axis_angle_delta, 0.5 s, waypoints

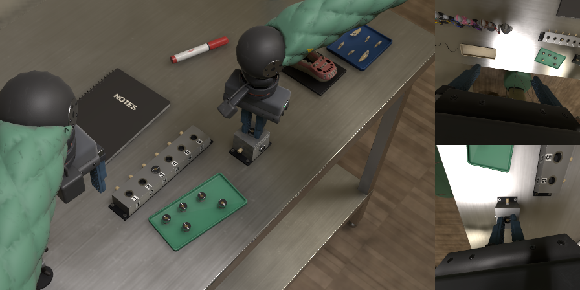R 686 -91 64, 0 0 -100, 95 31 0, 15. L 645 345 306, 0 0 -100, 0 -100 0, 110. Camera 152 577 1147, 41 -44 -80, -70 -72 4

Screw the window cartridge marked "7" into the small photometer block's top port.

right position: -0.1 0.0 0.1; rotation: -0.02 0.09 -1.00 4.4; gripper: 3.0
left position: 0.0 0.0 0.0; rotation: -0.65 0.46 -0.60 0.1
